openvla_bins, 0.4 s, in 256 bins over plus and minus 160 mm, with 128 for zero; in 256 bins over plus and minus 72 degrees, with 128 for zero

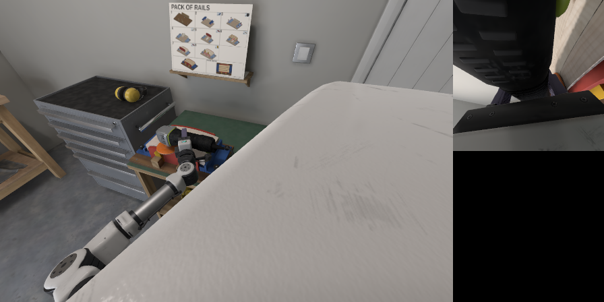R -182 -61 790, -21 -64 74, 2 76 65, 61. Base. Head -52 42. Camera 666, 0 -74 -67

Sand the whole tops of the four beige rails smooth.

113 124 132 127 130 126 118 128 128 128 128 128
